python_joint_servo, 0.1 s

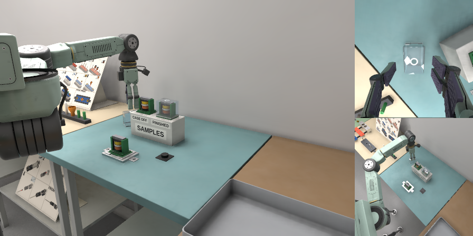R joints -85 103 88 73 78 96 21, 639 443 96, 0 0 -100, -18 -98 0, 70. Torso joints 615. Base. Camera 193 -566 397, 53 78 -32, 83 -56 0
arm.servo_j([-1.477, 1.803, 1.531, 1.282, 1.360, 1.675, 0.360])
arm.gripper.move(0.070)
torso.move(0.615)
base.move(0.000, 0.000, 0.000)

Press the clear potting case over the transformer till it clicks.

arm.servo_j([-1.485, 1.796, 1.531, 1.294, 1.363, 1.662, 0.348])
